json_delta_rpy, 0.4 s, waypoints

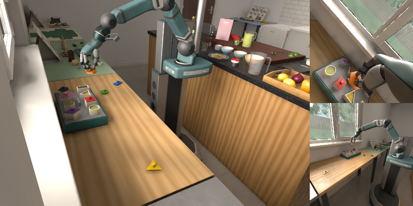R 199 -649 252, 0 0 -100, 19 -98 0, 8, tips 15 34 124, 24 57 125, 6 58 125. Base. Camera 1252 -864 643, -77 42 -48, 46 89 5

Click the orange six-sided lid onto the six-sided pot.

{"arm": {"position": {"x": 10.2, "y": -84.7, "z": -82.9}, "rotation": {"roll": -0.9, "pitch": 0.1, "yaw": 0.0}, "grip": 0.00, "thumb": {"thumb_x": -1.0, "thumb_y": 7.0, "thumb_z": -2.0}, "index": {"index_x": -0.8, "index_y": -3.5, "index_z": -1.1}, "middle": {"middle_x": 0.0, "middle_y": -4.0, "middle_z": -2.0}}, "base": {"forward": 0.1, "left": 0.0, "turn_left": 0.0}}
